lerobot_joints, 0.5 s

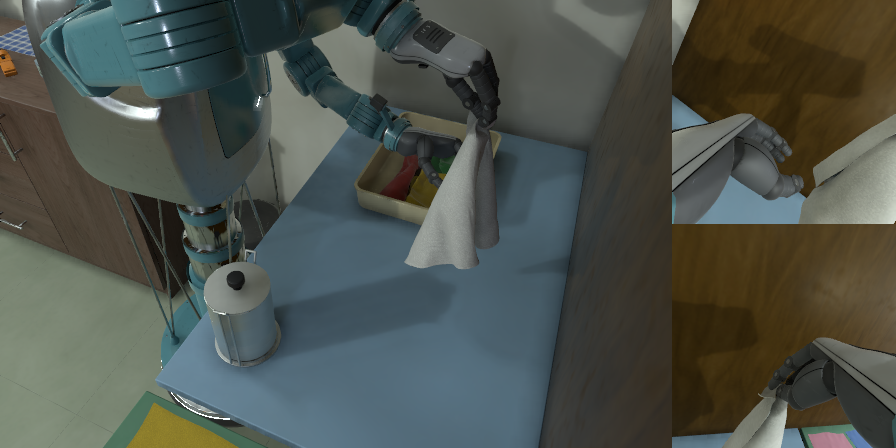R joints 123 36 -108 118 49 -90 128, 551 -167 1222, 51 10 -86, 71 -61 35, 0, tips 12 47 122, 26 47 123, 3 55 126. L joints 24 12 -48 98 -27 -32 131, 536 -51 1009, 44 -87 -21, -89 -45 -2, 32, tips 15 -23 124, 21 -70 126, 4 -70 126. Torso joints 376. Base. Camera 519 -775 1582, -19 69 -70, 97 26 0
{"right_j1.pos": 122.7, "right_j2.pos": 36.0, "right_j3.pos": -108.2, "right_j4.pos": 118.3, "right_j5.pos": 48.6, "right_j6.pos": -89.9, "right_j7.pos": 127.8, "right_grip.pos": 0, "right_thumb_x.pos": 12.3, "right_thumb_y.pos": 46.6, "right_thumb_z.pos": 121.7, "right_index_x.pos": 25.8, "right_index_y.pos": 46.7, "right_index_z.pos": 123.3, "right_middle_x.pos": 3.1, "right_middle_y.pos": 54.8, "right_middle_z.pos": 125.7, "left_j1.pos": 24.4, "left_j2.pos": 11.6, "left_j3.pos": -48.0, "left_j4.pos": 97.8, "left_j5.pos": -27.2, "left_j6.pos": -32.1, "left_j7.pos": 131.0, "left_grip.pos": 33, "left_thumb_x.pos": 15.4, "left_thumb_y.pos": -23.3, "left_thumb_z.pos": 124.4, "left_index_x.pos": 21.2, "left_index_y.pos": -69.7, "left_index_z.pos": 125.6, "left_middle_x.pos": 3.8, "left_middle_y.pos": -70.0, "left_middle_z.pos": 125.6, "t1.pos": 376.1, "forward.pos": 0.0, "left.pos": 0.0, "turn_left.pos": 0.0}

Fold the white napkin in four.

{"right_j1.pos": 122.1, "right_j2.pos": 31.6, "right_j3.pos": -107.4, "right_j4.pos": 115.4, "right_j5.pos": 50.8, "right_j6.pos": -94.4, "right_j7.pos": 130.8, "right_grip.pos": 0, "right_thumb_x.pos": 18.7, "right_thumb_y.pos": 65.7, "right_thumb_z.pos": 112.0, "right_index_x.pos": 20.1, "right_index_y.pos": 37.2, "right_index_z.pos": 118.2, "right_middle_x.pos": 4.3, "right_middle_y.pos": 43.7, "right_middle_z.pos": 120.2, "left_j1.pos": 23.1, "left_j2.pos": 7.9, "left_j3.pos": -47.9, "left_j4.pos": 95.8, "left_j5.pos": -38.0, "left_j6.pos": -36.2, "left_j7.pos": 138.8, "left_grip.pos": 40, "left_thumb_x.pos": 15.2, "left_thumb_y.pos": -19.9, "left_thumb_z.pos": 124.4, "left_index_x.pos": 21.2, "left_index_y.pos": -73.9, "left_index_z.pos": 125.6, "left_middle_x.pos": 3.7, "left_middle_y.pos": -72.9, "left_middle_z.pos": 125.7, "t1.pos": 376.2, "forward.pos": 0.0, "left.pos": 0.0, "turn_left.pos": 0.0}
